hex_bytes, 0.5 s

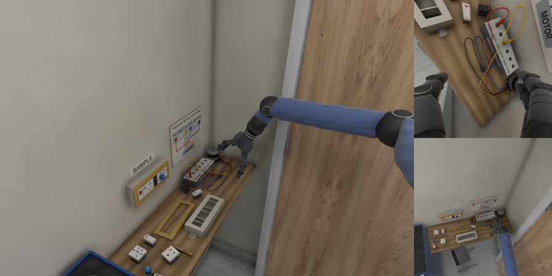R 119 681 1053, -42 89 20, -46 -40 79, 150, tips 0 -87 177, 15 86 178, -15 85 178. Base. Camera 1663, 0 47 88, 100 -1 0

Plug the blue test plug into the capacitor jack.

74D768882B016CF4C902C800800800800800800800800800800800800
